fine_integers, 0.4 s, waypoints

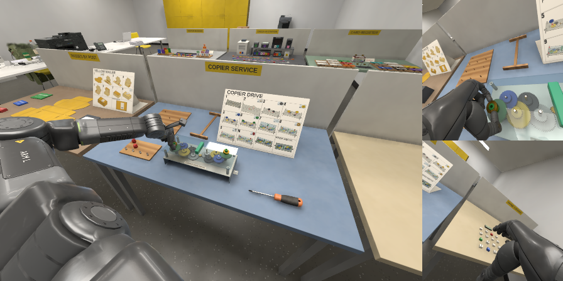R 405 -411 223, 42 2 -91, 91 5 42, 96, tips 15 -12 123, 21 106 124, 4 106 125, -13 107 122, -28 104 102. L 416 543 101, 11 -9 -99, -67 -74 0, 12, tips 17 -28 106, 17 -65 108, 6 -45 63, -10 -43 56, -22 -42 51. Base. Head 37 38. Camera 77 52 597, 61 47 -64, 60 -80 -2
40498,-41109,22282,19347,20336,4489,9600,1502,-1208,12306,2110,10566,12423,396,10634,12532,-1254,10672,12162,-2816,10438,10221,41632,54289,10088,28823,-11062,2061,1198,1746,-2816,10623,1743,-6503,10791,642,-4523,6279,-979,-4279,5584,-2186,-4163,5113,0,0,0,6450,6621

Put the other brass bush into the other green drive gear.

40495,-41113,22281,19347,20334,4490,9600,1492,-1200,12307,2113,10562,12425,393,10631,12533,-1256,10666,12164,-2816,10434,10224,41660,54234,9435,28829,-11066,2074,0,1715,-3265,10411,1857,-5678,10430,645,-4447,6245,-993,-4217,5600,-2134,-4124,5112,8,-3,-2,6445,6624
